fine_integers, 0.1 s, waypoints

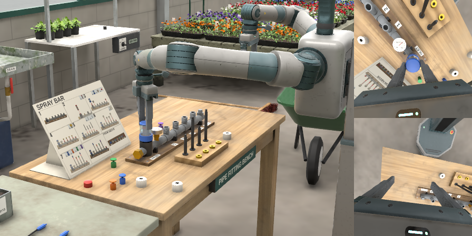R 440 -281 268, 0 0 -100, 0 100 0, 128. L 659 298 144, 0 0 -100, -83 56 0, 49. Base. Camera -355 2110 842, 41 -86 -31, -90 -44 0
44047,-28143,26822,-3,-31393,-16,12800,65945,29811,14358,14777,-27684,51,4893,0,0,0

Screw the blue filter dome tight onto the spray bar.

44049,-28185,26860,-4,-31406,-10,12800,65863,29798,14189,-1371,-31437,-13,3919,51,-58,3
